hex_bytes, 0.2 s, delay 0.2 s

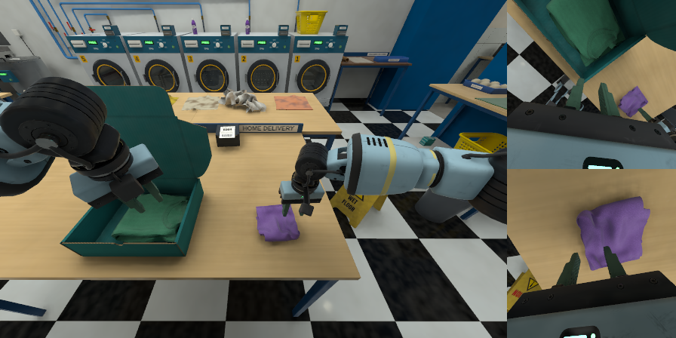R 126 461 309, -6 100 0, -99 -6 -9, 44. L -225 294 223, -1 99 17, 76 -10 64, 28. Base. Head 0 42. Camera 514, 0 67 74, 100 0 0

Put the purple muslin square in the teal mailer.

7FC7F985D800800800989800800800800800800BEA800800800800800
